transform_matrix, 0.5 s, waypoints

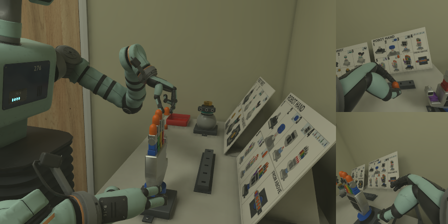R 571 -281 152, -11 92 -38, 98 16 8, 63, tips 12 1 104, 18 77 105, 3 77 105. L 543 67 214, 20 -46 -87, -91 -40 0, 7, tips 13 -25 104, 13 -50 105, 5 -38 53. Base. Camera 707 -669 411, -21 94 -26, 97 22 4
right matrix: -0.137 0.984 -0.114 0.571 0.363 0.157 0.918 -0.281 0.922 0.084 -0.379 0.152; gripper: 0.063; thumb: 0.012 0.001 0.104; index: 0.018 0.077 0.105; middle: 0.003 0.077 0.105
left matrix: 0.350 -0.915 0.202 0.543 -0.792 -0.404 -0.458 0.067 0.500 0.000 -0.866 0.214; gripper: 0.007; thumb: 0.013 -0.025 0.104; index: 0.013 -0.050 0.105; middle: 0.005 -0.038 0.053
base: 0.000 0.000 0.000

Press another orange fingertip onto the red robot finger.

right matrix: -0.137 0.984 -0.114 0.571 0.364 0.157 0.918 -0.281 0.921 0.085 -0.379 0.151; gripper: 0.064; thumb: 0.013 0.001 0.104
left matrix: 0.075 -0.996 0.044 0.555 -0.857 -0.087 -0.507 -0.039 0.509 0.000 -0.861 0.265; gripper: 0.000; thumb: 0.013 -0.034 0.102; index: 0.014 -0.040 0.102
